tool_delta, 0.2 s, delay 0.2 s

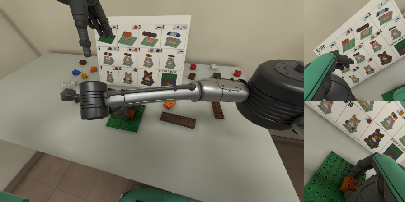R -109 350 247, 0 100 2, 25 -2 97, 25, tips 15 25 124, 24 65 126, 7 66 125, -10 43 56, -22 41 51. L -146 112 309, 0 100 0, -18 0 -98, 96, tips 15 12 123, 21 -106 124, 4 -106 125, -13 -107 122, -28 -104 102. Base. Head 11 33. Camera 382, -4 76 64, 100 6 0

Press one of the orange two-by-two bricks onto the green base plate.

R500502507500500500485t505537484i497479493m499482492r500500500l501499501 L500500500
